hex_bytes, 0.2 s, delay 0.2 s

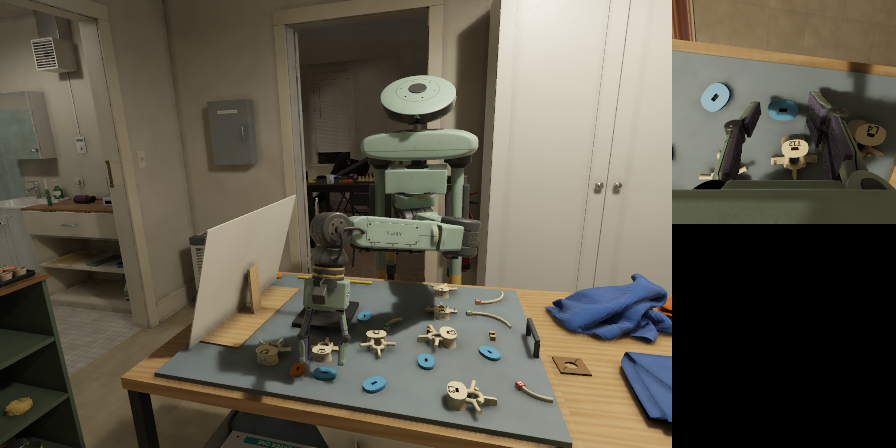R -42 430 674, -10 96 -26, -98 -5 19, 60. Base. Camera 1355, -1 24 97, 100 4 0

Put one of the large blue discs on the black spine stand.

7E78028747F37F7834808800800800
